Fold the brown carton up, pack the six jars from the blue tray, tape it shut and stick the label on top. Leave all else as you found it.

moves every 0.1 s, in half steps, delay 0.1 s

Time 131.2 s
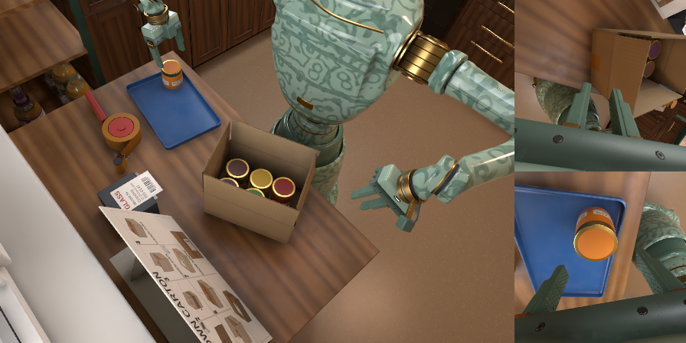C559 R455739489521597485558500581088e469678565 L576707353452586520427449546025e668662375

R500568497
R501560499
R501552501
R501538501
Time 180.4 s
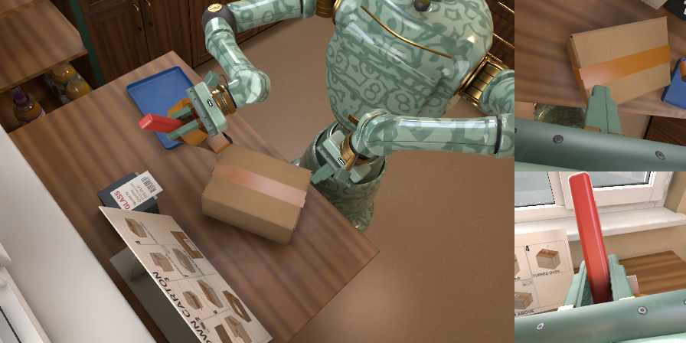C559 R465688383415526453448481583022e491688477 L552707367461592500434472569000e641632353

B499441552
B499440553
B499439553
B499439552
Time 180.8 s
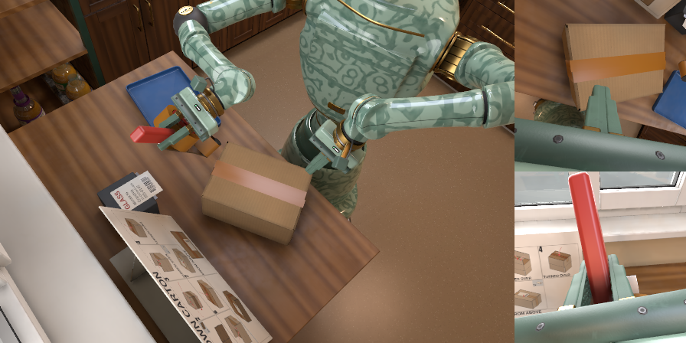C559 R460688374425526439434481573022e468688471 L549707374462592494423472557000e639632377

B499441551
B499444549
B499447547
B499450543
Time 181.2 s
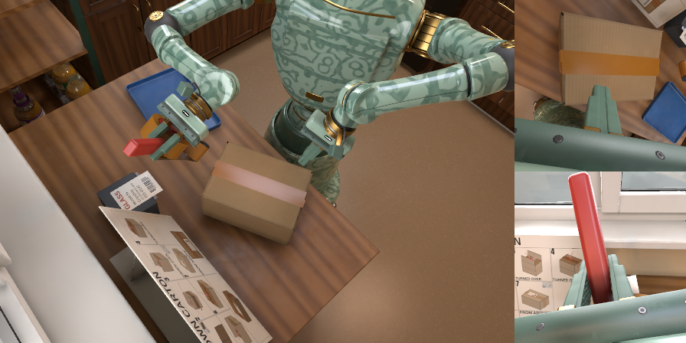C559 R458688367434526429424481563022e452688464 L545707379463592488415472545000e634632396

B499455539
B498460534
B498466529
B499473524
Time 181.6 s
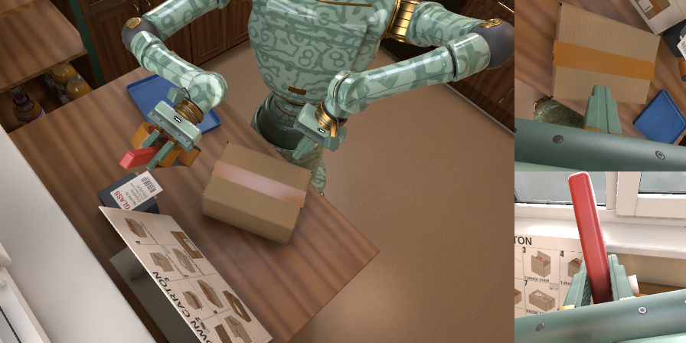C559 R456688362442526423418481555022e440688457 L542707383464592484411472536000e628632409

B500480518
B500487511
hold
hold
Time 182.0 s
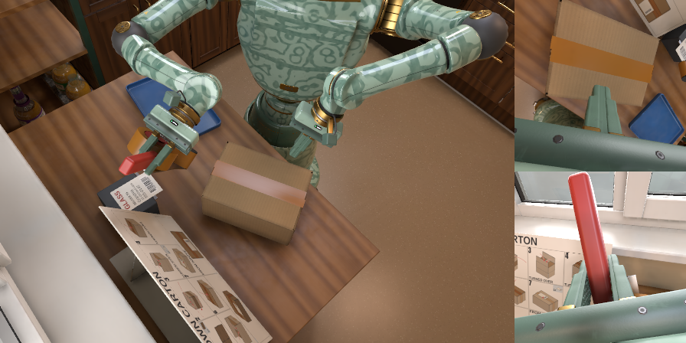C559 R456689359445526421416481551022e437688454 L540707384465592483410472532000e626632412

hold
hold
hold
hold
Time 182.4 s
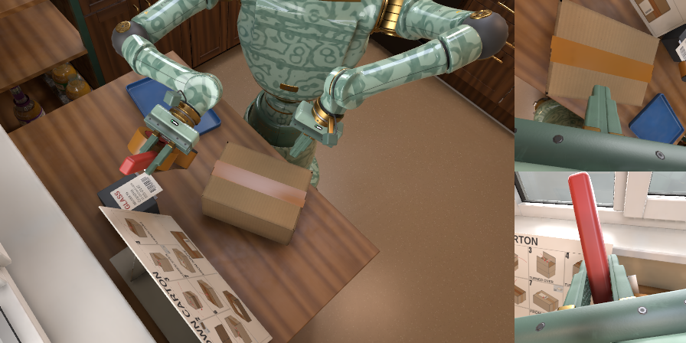C559 R456688359445526421416481552022e437688454 L541707384465592483410472533000e626632413

hold
R447526528513524479500
R394556556521546458500
R372570577523558451500
R377568588520562454500e478512535
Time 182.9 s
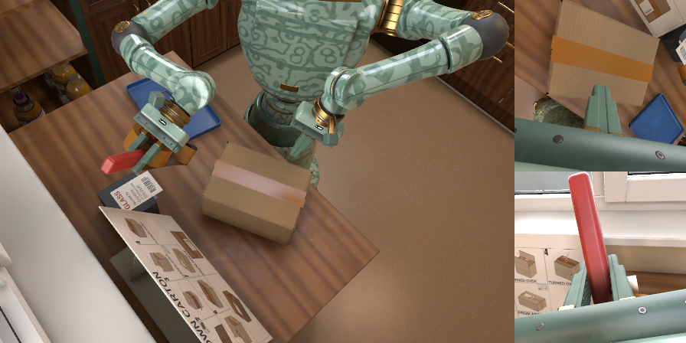C559 R442696367437544436426491567022e434691459 L541707384465592483410472533000e626632412

R387566595515564458500e475508537
R391566600511566459500e473506542
R395570601507568463500e475506543
R399572603507570466500e476502545
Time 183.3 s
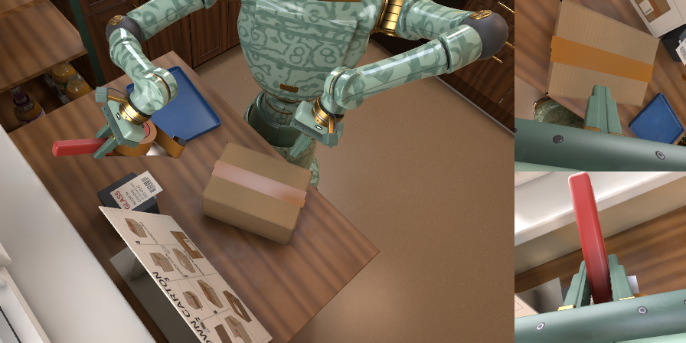C559 R418711386433569472462501593022e428693468 L541707384465592483410472533000e626632413

R406576605504572469500
R412578605501572472500
R418582602499572473500
R422584601498574474500
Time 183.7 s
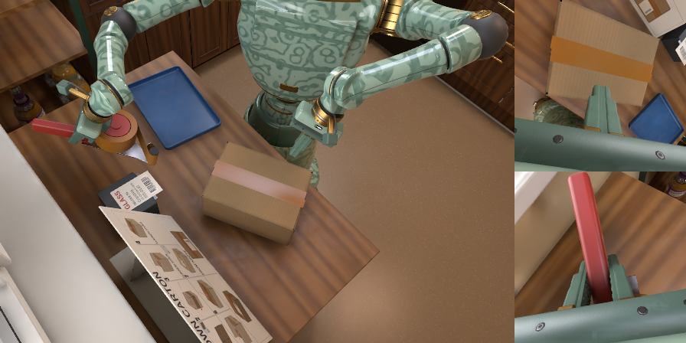C559 R398728407444583505514503599022e424694477 L541707384465592483410472533000e626632413

R428582598496576479500
R435580591495572483500
R463576557496544490500
R487572521
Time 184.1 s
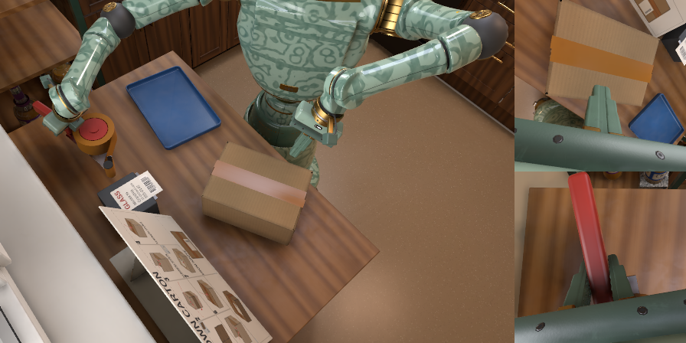C559 R384745425464589526559500581022e423696480 L541707384465592483410472533000e626632413

R503564500
R504556496
R504542499
R503528500497498497538
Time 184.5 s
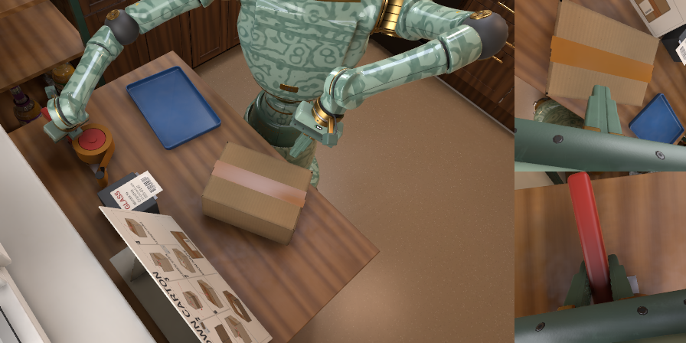C559 R382760427467590529565499576022e425701479 L541707384465592483410472533000e626632413

R501514501
hold
R500500500
hold
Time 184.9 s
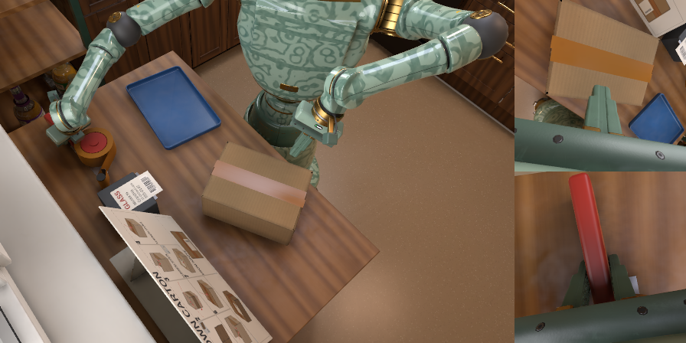C559 R383764427468591527565500576039e426702479 L541707384465592483410472533000e626632413

hold
hold
hold
R519452485
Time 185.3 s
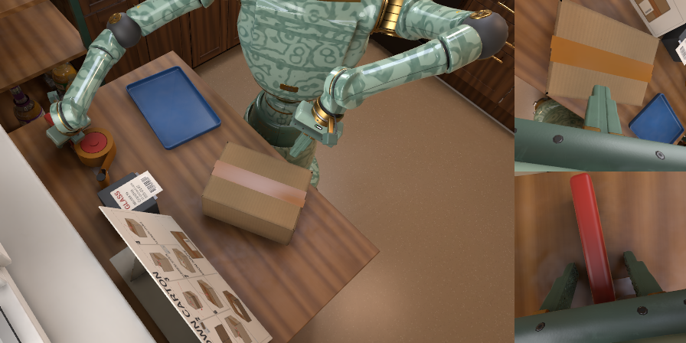C559 R383764427468590528564500577060e426702479 L541707384465592483410472533000e626632412

R536408471499498501470
R543400467498484507500
R545422469500468514500
R545446469502450523500
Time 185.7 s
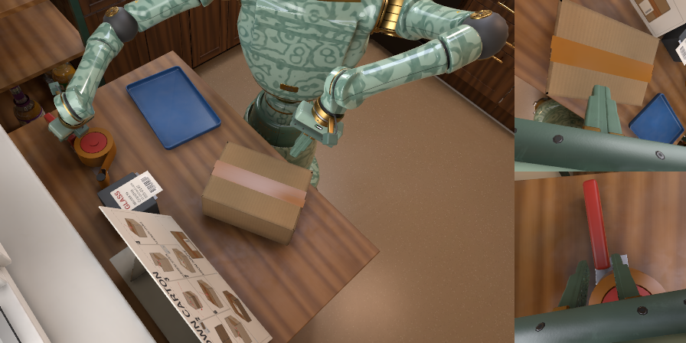C559 R391746421460589522555504584030e424698480 L541707384465592483410472533000e626633412

R546462470502438528500
R550468472500430533500
R552470471500428533500
R553470469500430533500
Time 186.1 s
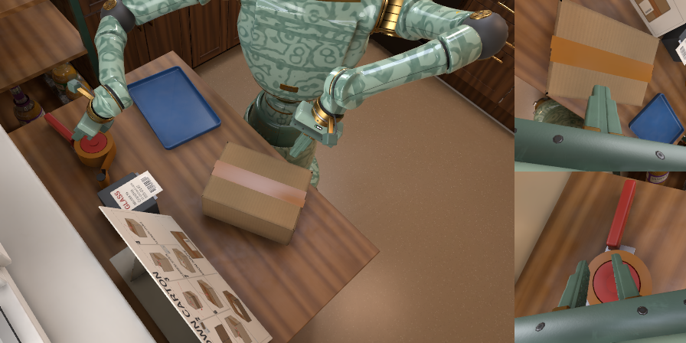C559 R401738415435576496507511599030e421697488 L541707384465592483410472533000e626633412

R556472466500430533500
R559474466500428533500
R560476468500430533500
R562480469503434535500
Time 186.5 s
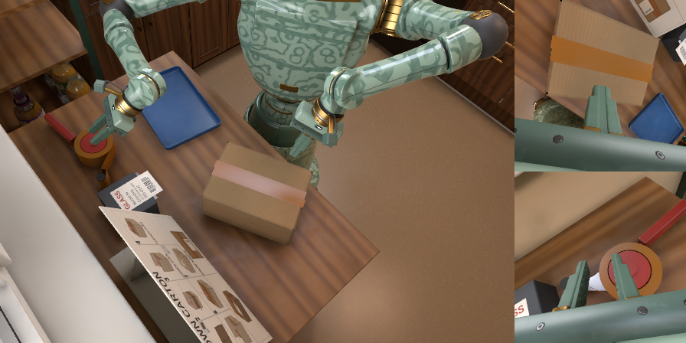C559 R413733408429559460455506589030e420696494 L541707384465592483410472533000e626633412

R563484471506438541500
R563486474513448551500
R562488475516458561500
R564492475516462567500
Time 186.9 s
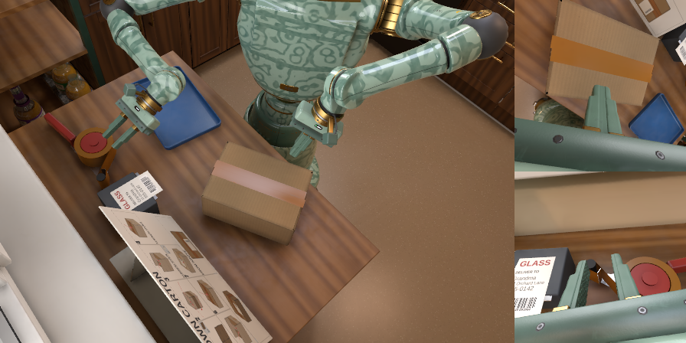C559 R425730403432541439429482567030e420697495 L541707384465592483410472533000e626633412

R566496474516462567500e515522469
R567498475515464566500e514516471
R569500477513464567500e512514472
R567506478516462567500
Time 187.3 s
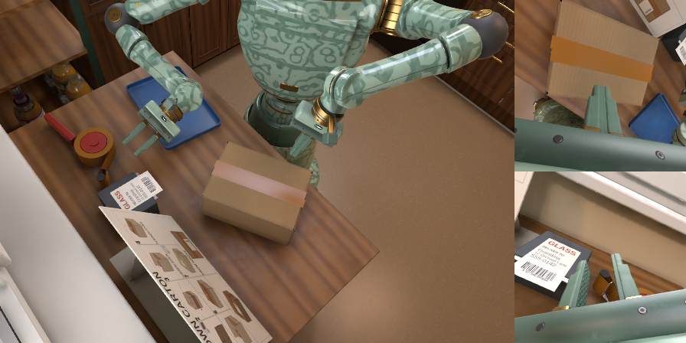C559 R441730397438513423436435541030e424703487 L541707384465592483410472533000e626632412

R564514478518464566500
R550530480523474566500
R536550486530484567500
R522568491533492568500
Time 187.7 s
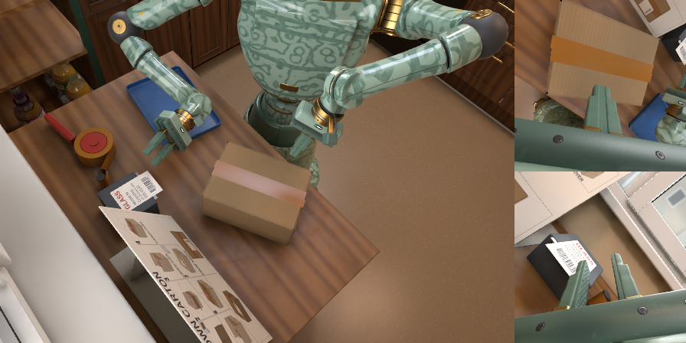C559 R452736392451500413470406516030e427705481 L541707384465592483410472533000e626632413

R511574495533496562500e522516465
R506550497523498539500
R501516499508500514500
hold
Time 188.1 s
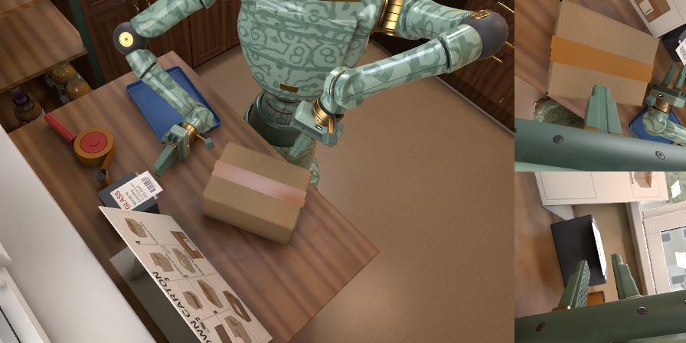C559 R453747391453499412501400500030e430708476 L541707384465592483410472533000e626632413

hold
R493498484
R488496467
R487496457
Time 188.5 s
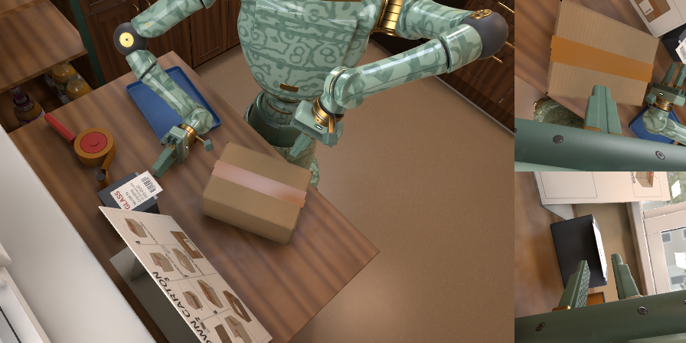C559 R452746388453500412500400501030e430707475 L541707384465592483410472533000e626632413

R488496461
R492496477
hold
hold
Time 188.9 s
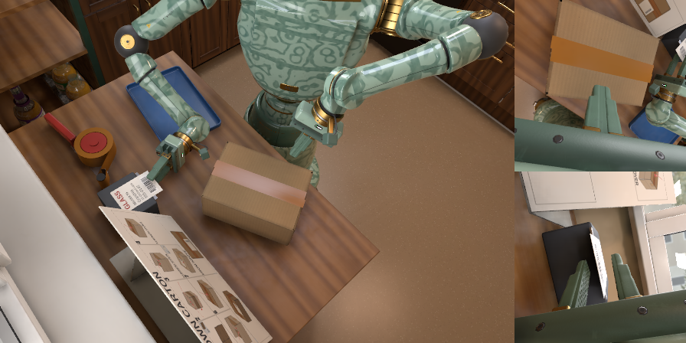C559 R450746382453500412500400500030e431707472 L541707384465592483410472533000e626632413

R501500501501500501470
hold
R500498500500500500500
hold
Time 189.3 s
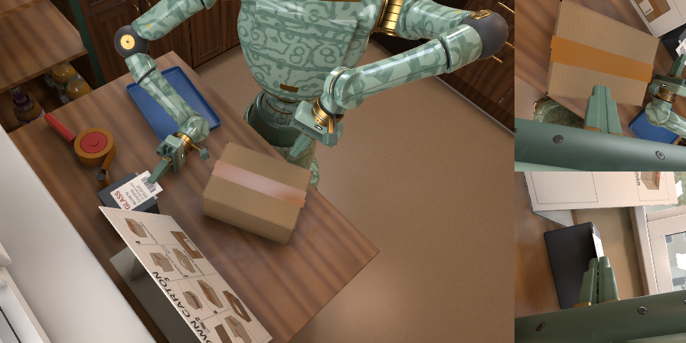C559 R450746383453500412500400500000e431707472 L541707384465592483410472533000e626632412

hold
hold
R499470501497500506500
R500438503493498510500
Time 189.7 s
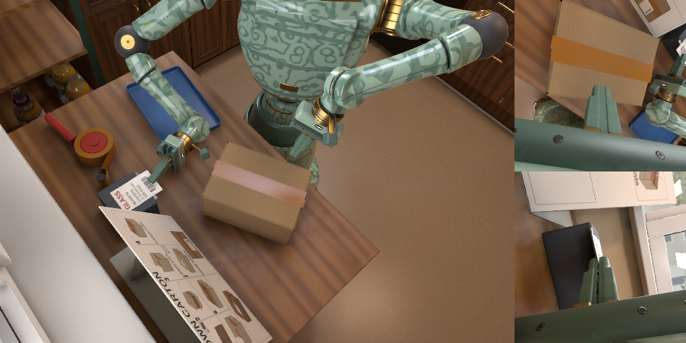C559 R450745382452500412500400500000e432707472 L541707384465592483410472533000e626632413

R504414507487498515500
R507402510482500519500
R514390515476500528500
R522386518472496532500e487472501
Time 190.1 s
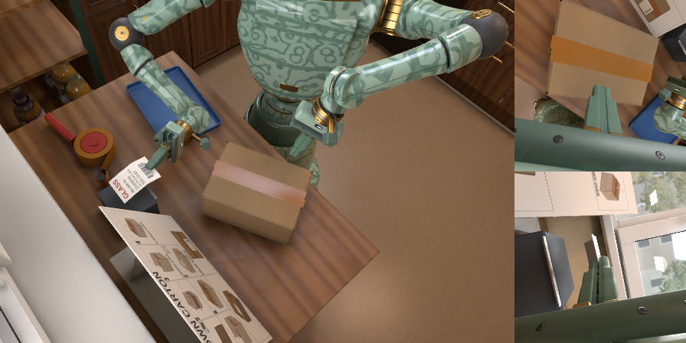C559 R452724384454482413515402513000e428701475 L541707384465592483410472533000e626632412

R542410510478476523500
R559442499488454511500
R575470492497440503500
R582484491500434500500
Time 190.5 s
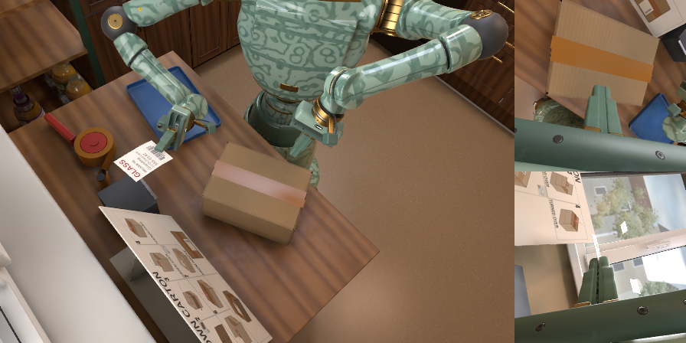C559 R463710385482468407519406528000e424692476 L541707384465592483410472533000e626632412

R585490489500434500500
R587492490500432500500
R587494493500432500500e501464483
R584494496501432501500e507462472
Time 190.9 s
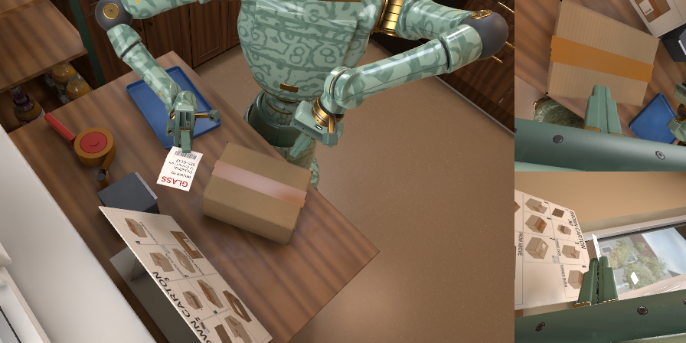C559 R481708383526467409503406535000e423685475 L541707384465592483410472533000e626632413

R579496500501432501500e509472469
R573500505503432503500e511486473
R563504512507434504500e512490475
R556510519511436509500e514486474
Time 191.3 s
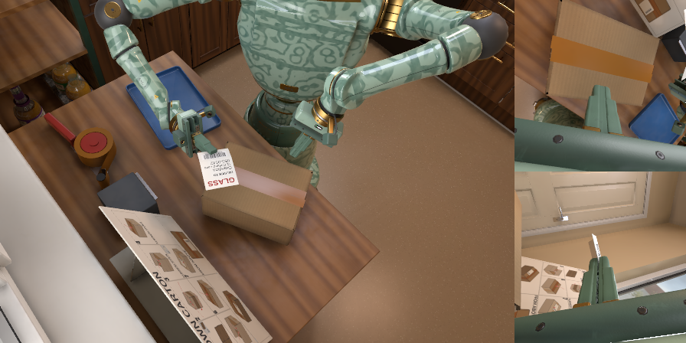C559 R496707384566469431488406531000e425681469 L541707384465592483410472533000e626632413

R546518525515436513500e515482469
R537524528518438519500e517478468
R527526535521440522500e519480465
R521528540521440522500e524482464
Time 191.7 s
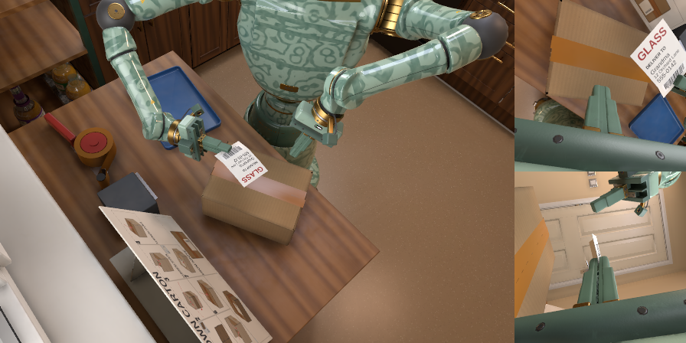C559 R504711390592484464489402515000e428678463 L541707384465592483410472533000e626632413

R519534540521438522500e533496456
R516540534518442522500
R513550526516462523500
R512558516513482523500 L496504504
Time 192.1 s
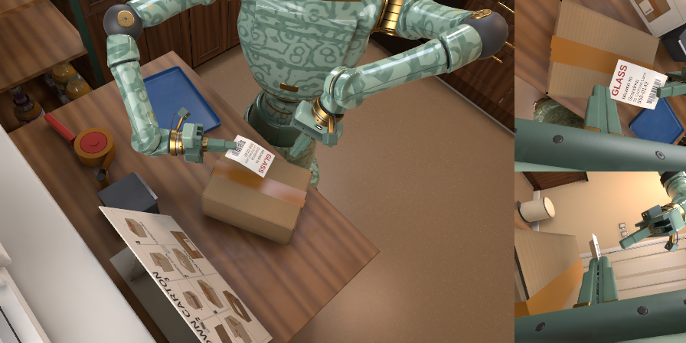C559 R507720397600502500502400500000e435677454 L541707384465592483410472533000e626632413

R514566509511494523500 L473532518
R511568503508500523500 L453558525501500501500
R506546500504500516500 L461546520
L486516508
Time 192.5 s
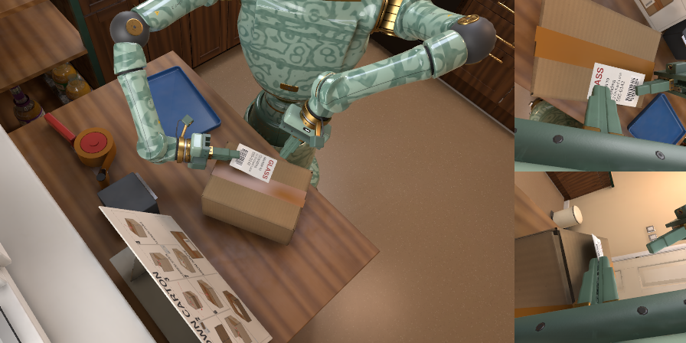C559 R509732398599515503516401494000e439678450 L534716387465592484410471532000e619635410

R501500501
hold
hold
hold
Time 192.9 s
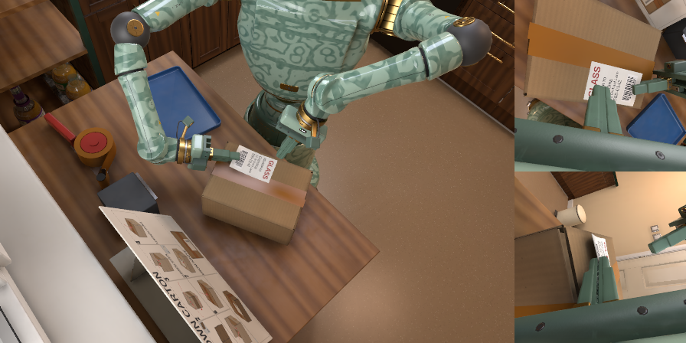C559 R510733398599516503516402494000e439678450 L534716387464592484410471532000e619635410

hold
L500498500
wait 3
L489534502
R501500499 L477568502
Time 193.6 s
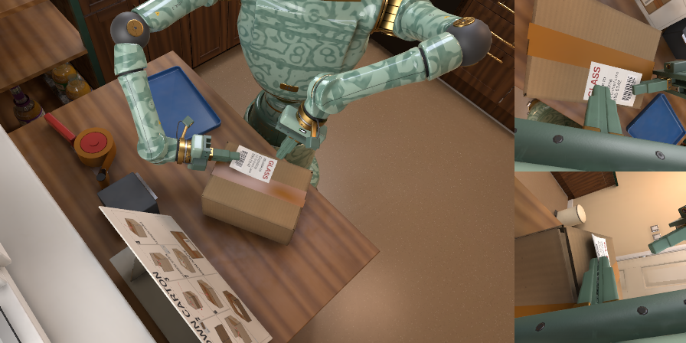C559 R510732398599516503516402494000e439678450 L533716387464592483410471532000e618635410

L473584501
L476578501
R501500499 L484562501
L493544501
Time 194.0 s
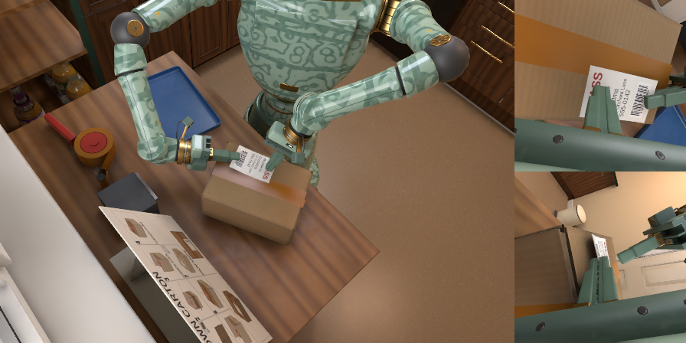C559 R510733398599516503516401494000e439678450 L528733388465592484410471533000e610643405

L499522501
R501500499500500500500
hold
R500500497500500500500
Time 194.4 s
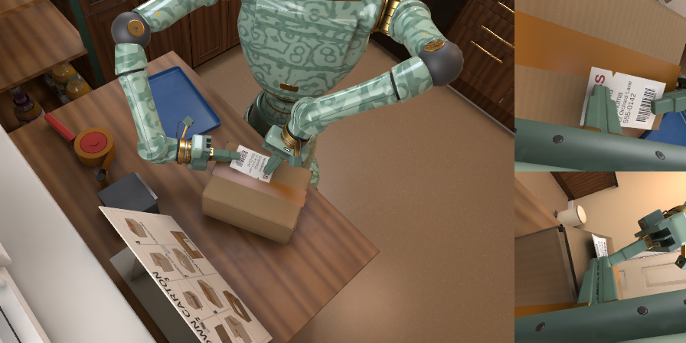C559 R510733398599516504516401494000e439678450 L528736388464592483410471533000e608646405

R500500497
hold
R500500497500500500512 L499508499
R500498497
R499500499
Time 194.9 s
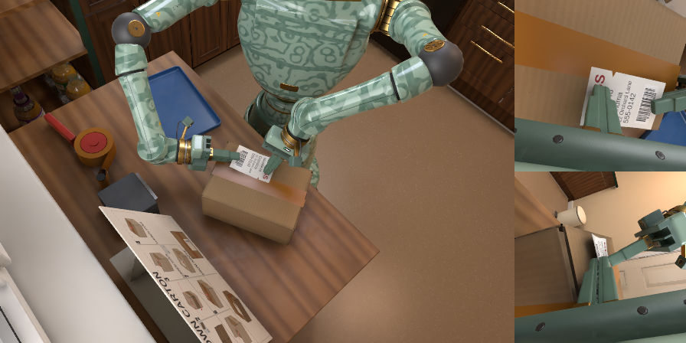C559 R510732398599515504516401494008e439678450 L528736388464592483410471533000e608646404

R499500496
R496498498
R483496502
R467496509
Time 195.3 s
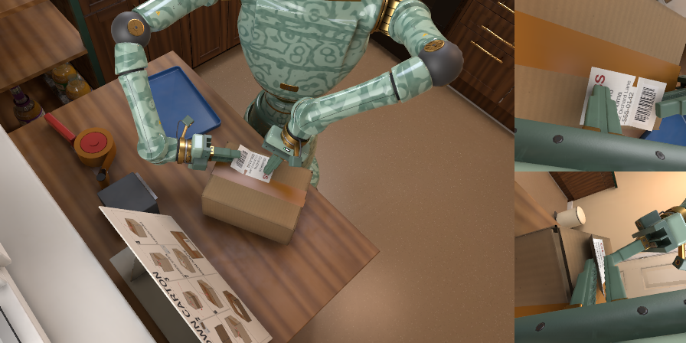C559 R510731398599516504516401494012e439677450 L528736388464592483410471533000e608646404

R460492513
R459490509500504500538 L499506499
R452486496497522497500 L494498500
R442484485496542496500 L489488502
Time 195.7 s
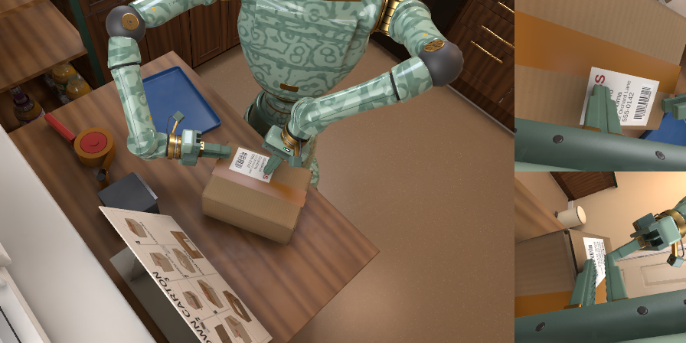C559 R502728399599515501515401494039e433675456 L528736388464592483410471533000e608646405

R420494476497554497500 L470490509
R417488473497556497500 L457496513e462494506
R426480474494558497500 L470510512
R438476478494554497500e464510581 L493516504
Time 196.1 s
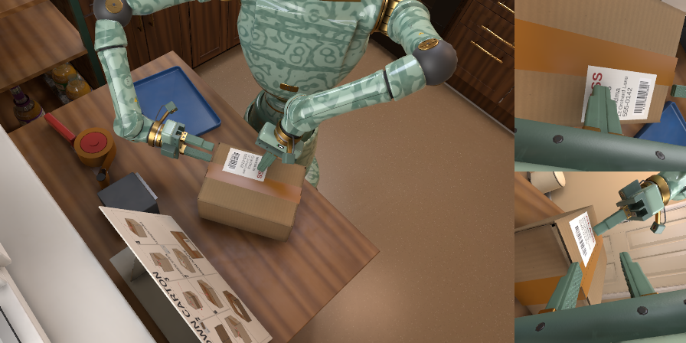C559 R489726395594511469509401492050e425675468 L522735389464592484410471533000e603645405

R464484488497534497500 L503514500
R483496494 L503508500
R497500497500502500500 L499498499
R501500499 L490488501
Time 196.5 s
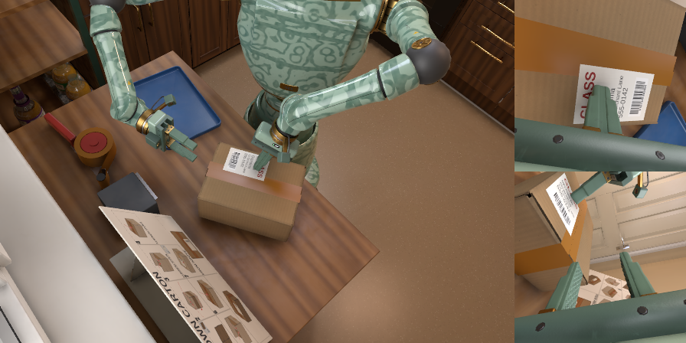C559 R480723392583508445505400493050e420676480 L521736390464592484410471533000e602646405

L473488509
L463496516
L474510511
L490518504
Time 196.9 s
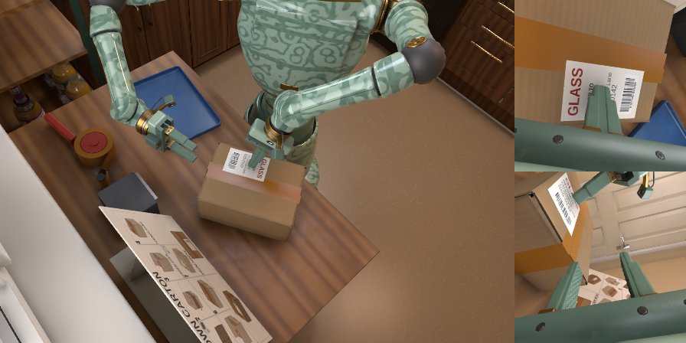C559 R480722392583508445505400493050e420676480 L515735392464592483410471533000e596646406

L500514500500500500500
L500508500
R499502499 L496498498
L489488500
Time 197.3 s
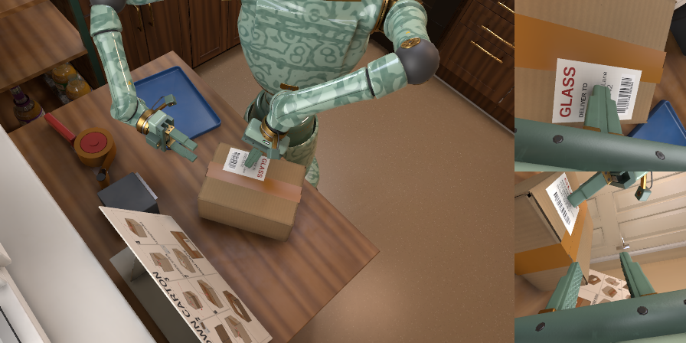C559 R481722392583508445505400493050e420676479 L515736393465592484410471532000e596647406

L471488508
L461494514
L473510512
L490518504
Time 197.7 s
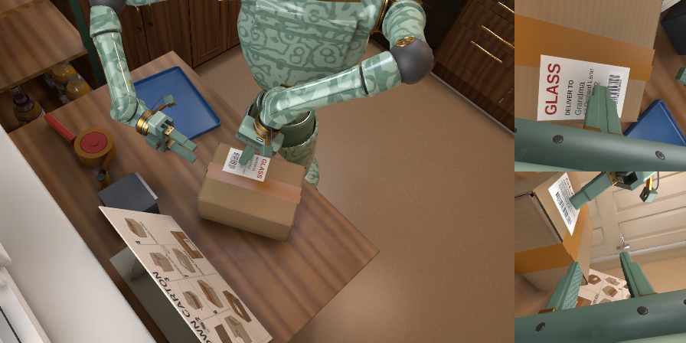C559 R480723392583508445505400493050e420676479 L509735394465592483410471532000e591647407

L500514500
hold
hold
hold
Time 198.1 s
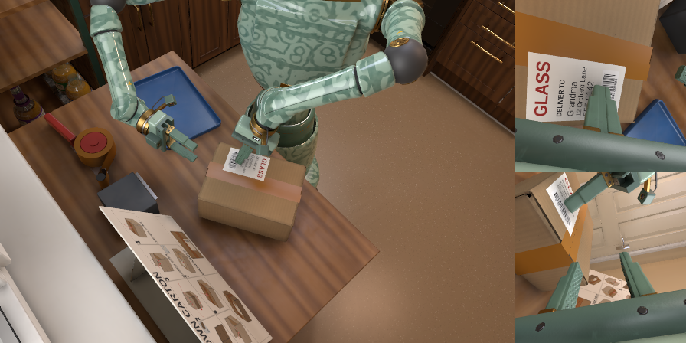C559 R481722392583508445505400493050e420676479 L509736395464592484410471533000e591648407

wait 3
R499500499
R497502497
hold
hold
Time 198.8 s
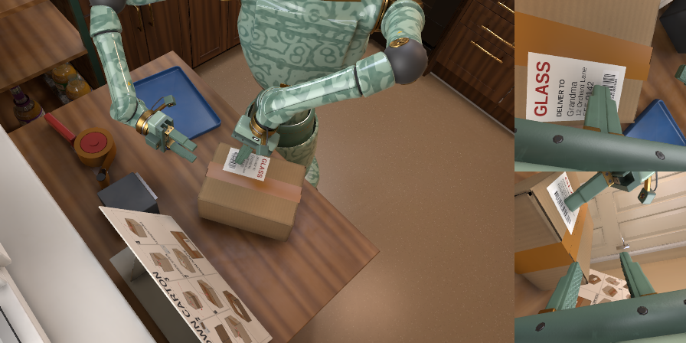C559 R480723392583508445505400493050e420676479 L509736395464592484410471533000e590648407

hold
L506464495
L516420491500500500540
L541404486499500501540e556444510
L567418478500500500540e578448510
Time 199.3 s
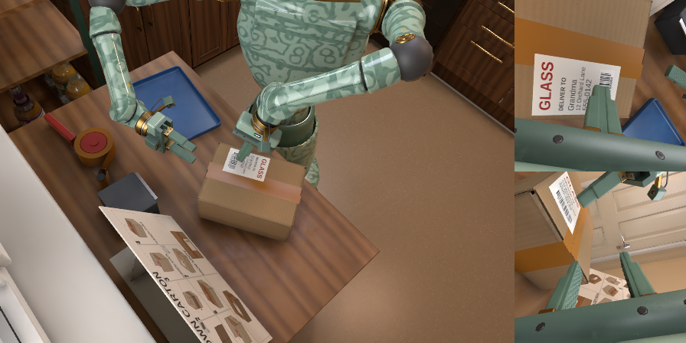C559 R480723391583508445505400493050e420676479 L511726393464592484410471532015e597641408

L583430471500500500519
L590434467
L590436467
L586440472
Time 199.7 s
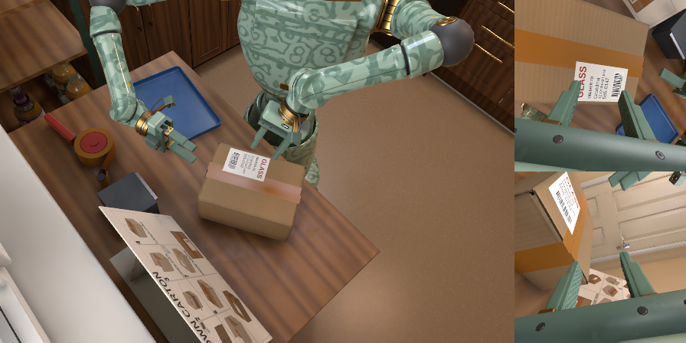C559 R480723392583508445505400493050e420676479 L528711387464592483410471532050e617634410

L556462483
L521486494
hold
L500500500
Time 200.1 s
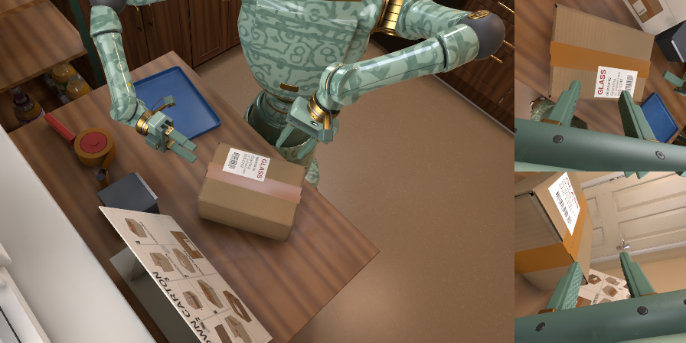C559 R480723392583508445505400493050e420676479 L537704384464592483410471532050e624633412

hold
hold
hold
hold
